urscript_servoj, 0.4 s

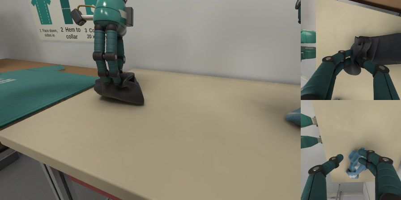R joints 115 56 -63 113 104 -99 85, 427 -80 976, 0 1 -100, 100 -1 0, 36, tips 0 -27 146, 12 26 146, -12 26 147. L joints 103 75 -77 108 -71 87 69, 434 222 862, -26 -6 -96, 94 23 -27, 4, tips 0 18 145, 12 -3 147, -12 -3 147. Torso joints 395. Base. Head 22 26. Camera 182 34 952, 84 33 -43, 37 -93 0
servoj([1.9986, 0.9762, -1.0921, 1.9720, 1.8117, -1.7295, 1.4864]) # right
rq_move(182) # right
set_thumb([0.000, -0.027, 0.146]) # right
set_index([0.012, 0.026, 0.146]) # right
set_middle([-0.012, 0.026, 0.147]) # right
servoj([1.7936, 1.3066, -1.3428, 1.8872, -1.2467, 1.5264, 1.1995]) # left
rq_move(247) # left
set_thumb([0.000, 0.018, 0.145]) # left
set_index([0.012, -0.003, 0.147]) # left
set_middle([-0.012, -0.003, 0.147]) # left
set_torso([0.395])
set_base([0.000, 0.000, 0.0000])
set_head([0.3807, 0.4487])

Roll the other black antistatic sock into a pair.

set_thumb([0.000, -0.028, 0.145]) # right
set_index([0.012, 0.027, 0.147]) # right
set_middle([-0.012, 0.027, 0.147]) # right
servoj([1.7860, 1.2137, -1.3696, 1.5301, -1.0339, 1.6710, 1.0582]) # left
rq_move(255) # left
set_thumb([0.000, 0.007, 0.141]) # left
set_index([0.012, 0.005, 0.142]) # left
set_middle([-0.012, 0.007, 0.143]) # left
